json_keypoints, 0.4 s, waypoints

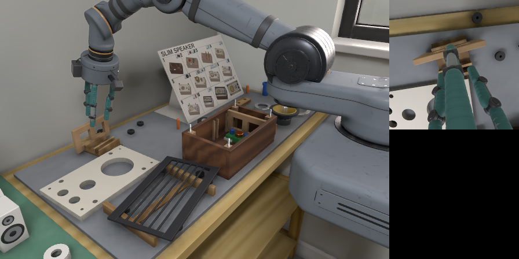R 785 94 120, 28 4 -96, 57 -81 14, 48. Base. Camera 20 584 524, 55 -70 -47, -79 -62 0
{"arm": {"points": [750.9, 89.5, 234.7, 765.0, 121.4, 114.9, 804.1, 66.2, 124.2]}, "base": [0.0, 0.0, 0.000]}

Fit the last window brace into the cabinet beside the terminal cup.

{"arm": {"points": [758.1, 95.4, 233.7, 773.4, 126.6, 113.9, 814.5, 73.1, 124.6]}}
